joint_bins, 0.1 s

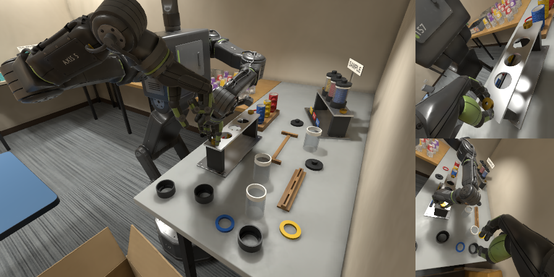R joints 130 81 -110 98 124 -83 -43, 403 -371 363, 0 0 -100, 46 89 0, 18, tips 15 30 124, 24 63 125, 6 63 125, -10 40 66, -21 39 60. L joints 80 -21 -94 64 112 -107 -124, 292 -135 148, 0 -1 -100, 84 -54 0, 24, tips 17 -26 124, 24 -66 125, 6 -65 125, -10 -43 56, -22 -42 51. Torso joints 463. Base. Camera 683 -685 573, -52 67 -53, 81 58 -6

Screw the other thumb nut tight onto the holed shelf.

128 128 128 128 128 128 128 47 128 128 128 128 128 128 128 128 128 128 128 128 128 128 128 128 128 128 128 128 128 128 85 128 131 128 128 125 128 128 125 128 128 129 129 128 128 129 128 128 128 128
